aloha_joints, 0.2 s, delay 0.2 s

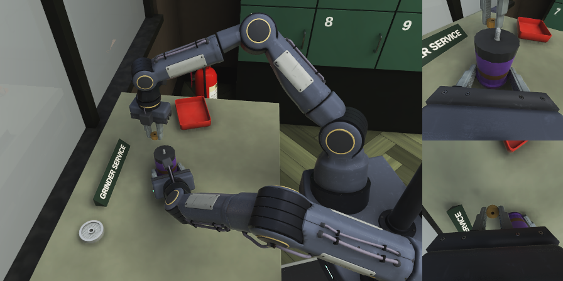R joints 38 42 31 67 -42 74 -65, 542 -438 72, 0 0 -100, -88 47 0, 25. L joints -30 81 5 61 78 31 57, 523 -333 15, 8 -91 -42, -100 -9 0, 68. Torso joints 502. Base. Camera 540 377 845, -15 -69 -71, -97 22 -1
[-0.524, 1.410, 0.085, 1.073, 1.354, 0.543, 0.988, 0.62, 0.657, 0.734, 0.539, 1.164, -0.726, 1.296, -1.138, 0.23, 0.502, 0.000, 0.000, 0.000]

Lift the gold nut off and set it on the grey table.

[-0.526, 1.413, 0.081, 1.073, 1.351, 0.542, 0.992, 0.53, 0.637, 0.792, 0.413, 1.134, -0.673, 1.202, -0.481, 0.00, 0.502, 0.000, 0.000, 0.001]
